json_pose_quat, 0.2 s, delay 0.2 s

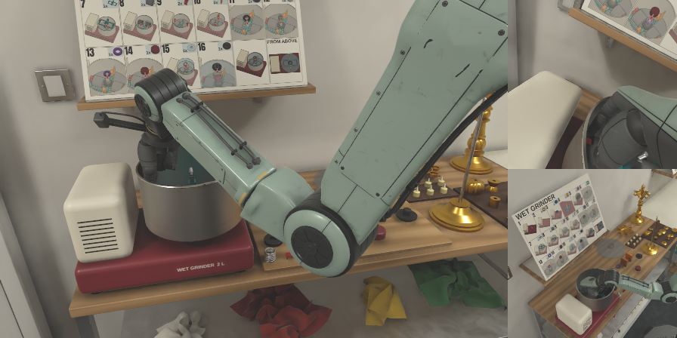R 669 -133 189, 14 11 -98, 60 -80 0, 8, tips 21 37 148, 21 74 149, 8 54 77, -14 51 68. Base. Camera 115 381 562, 45 -78 -43, -87 -49 -3
{"arm": {"position": [0.669, -0.133, 0.189], "rotation": [0.029, -0.945, -0.315, -0.085], "gripper": 0.008, "thumb": [0.021, 0.037, 0.148], "index": [0.021, 0.074, 0.149], "middle": [0.008, 0.054, 0.077], "ring": [-0.014, 0.051, 0.068]}, "base": [0.000, 0.000, 0.000]}

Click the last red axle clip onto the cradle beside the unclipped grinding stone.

{"arm": {"position": [0.629, -0.129, 0.239], "rotation": [0.002, -0.928, -0.367, -0.063], "gripper": 0.010, "thumb": [0.020, 0.035, 0.149], "index": [0.021, 0.077, 0.150], "middle": [0.008, 0.053, 0.083], "ring": [-0.014, 0.048, 0.078]}}
